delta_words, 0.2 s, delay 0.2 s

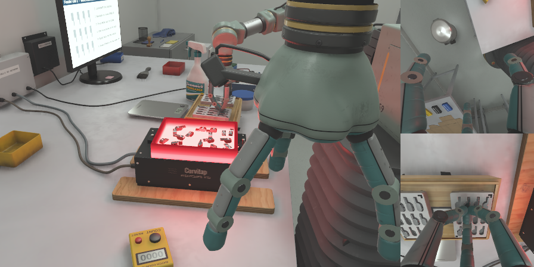R 84 406 1034, 1 100 -2, -66 -1 -75, 0, tips 0 -7 147, 7 5 148, -6 3 147. L 90 191 233, 0 100 0, 5 0 100, 142, tips 0 82 147, 71 -41 147, -71 -41 147. Base. Camera 517, 1 45 89, 100 -2 0

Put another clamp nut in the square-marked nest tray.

R right 0 open 10t500493500i505502499m493504500 L right 0 B500500500
